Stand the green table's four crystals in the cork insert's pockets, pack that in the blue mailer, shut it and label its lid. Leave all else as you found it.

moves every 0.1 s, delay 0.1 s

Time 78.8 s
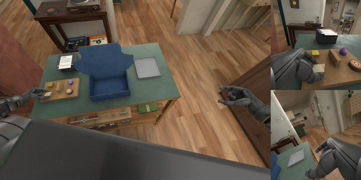C560 R586600302421547540545500589035t512506604i512572605m505536562r491534556l482532550e608584190 L364650328566572523533500406013t514478605i513442605m506462553r492464546l482465543e378581246

Li501499500
Lt500503500i500499500
Lt500507500i500494500m500501502r500501501l500500501
Lt499509500i499491500m500500505r500502505l501502504
Li499493500m500501506r500501504l500501503
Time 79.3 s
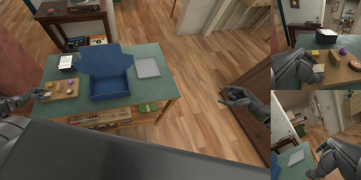C560 R586600302421547540545500589035t512506604i512572605m505536562r491534556l482532550e608584190 L364650328566572523533500406020t514483605i514438606m506463554r492465547l481465543e378581246

Li499497500m500501506r500501503l500502504
Lt499501500m499500504r500500504l500500503
Lm499500503
L501496500r500500504l500500501
L501484500m500500501l500500501
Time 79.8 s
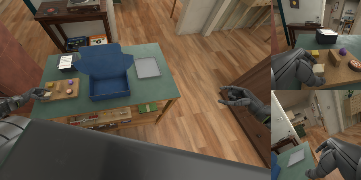C560 R586600302421547540545500589035t512506604i512572605m505536562r491534556l482532550e608584190 L364650328566572523533500406027t513488605i513433606m505464562r492466554l482466548e378580245

L506471501502498499500l501501502
L520461504505495495500
L536459508509490492500
L549461511512487489500
L556465513513485488500
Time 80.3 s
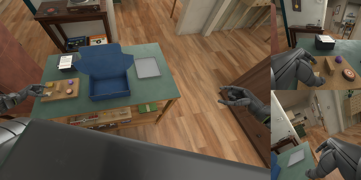C560 R586600302421547540545500589035t512506604i512572605m505536562r491534556l482532550e608584190 L373637331567566534541504409027t513488605i513433606m505464562r492466556l483467550e376574236

L561468515512486488500
L564470516510488490500
L565469518505491492500
L566468518501494495500
L565468519496498497500
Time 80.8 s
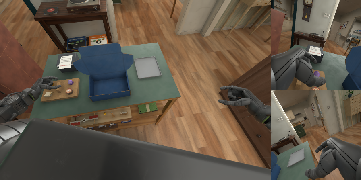C560 R586600303421547540545500589035t512506604i512572605m505536562r491534556l482532550e607584190 L395625338568553551555508417027t513488605i513433606m505464562r492466556l483467550e378574229

L562471518493500499500e485473532
L553476515492502500500e488478532
L541483511493502501500
L525490505
hold
